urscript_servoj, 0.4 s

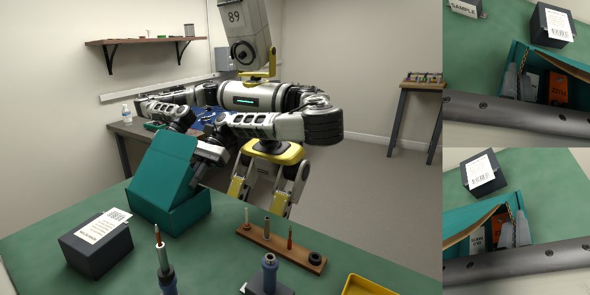R joints 84 40 -89 129 -150 89 92, 485 -111 125, 82 0 -57, -3 -100 -5, 2. L joints 95 30 -100 126 -146 91 105, 481 78 122, 82 3 -57, 7 -100 5, 2. Torso joints 310. Base. Camera 853 534 467, -68 -62 -39, -65 76 -6
servoj([1.4725, 0.7062, -1.5487, 2.2601, -2.6212, 1.5595, 1.6037]) # right
rq_move(250) # right
servoj([1.6610, 0.5304, -1.7490, 2.1992, -2.5420, 1.5918, 1.8285]) # left
rq_move(250) # left
set_torso([0.310])
set_base([0.000, 0.000, 0.0000])

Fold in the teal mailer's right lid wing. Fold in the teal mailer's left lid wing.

servoj([1.4767, 0.8310, -1.3776, 2.3567, -2.3351, 1.4848, 1.6092]) # right
rq_move(185) # right
servoj([1.6622, 0.5285, -1.7426, 2.1920, -2.5243, 1.5902, 1.8222]) # left
rq_move(255) # left
set_base([0.000, 0.000, -0.0001])
